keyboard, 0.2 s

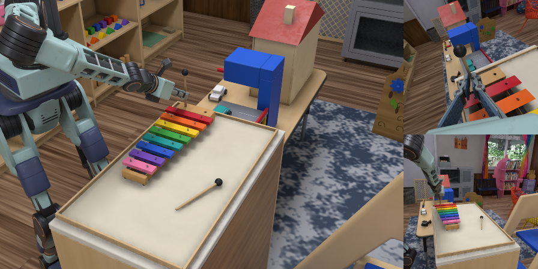R -68 785 1344, 50 58 64, 79 0 -62, 6. Camera 888, 0 58 81, 100 0 0

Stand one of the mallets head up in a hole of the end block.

> f5 x6
